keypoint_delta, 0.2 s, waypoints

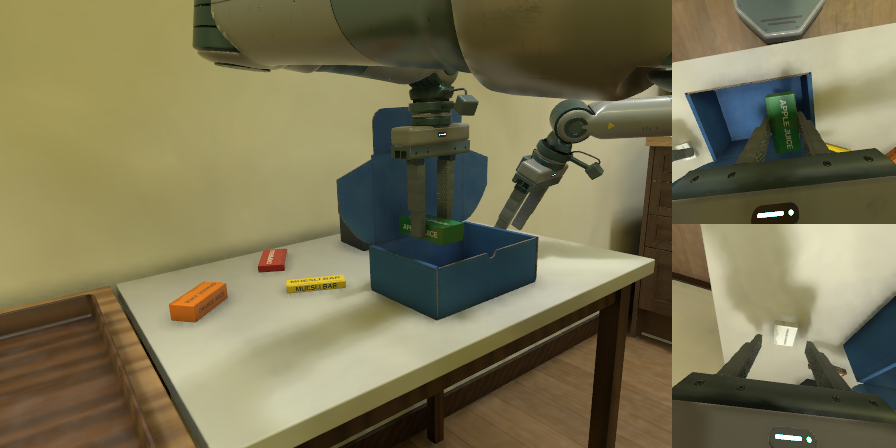R 370 273 1000, -32 88 34, -74 0 -67, 80. L 148 196 750, -1 100 0, -84 0 -54, 47. Base. Camera 322, -1 24 97, 100 6 0

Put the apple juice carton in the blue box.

R500500500 L494533505503499502495500498 B500500500
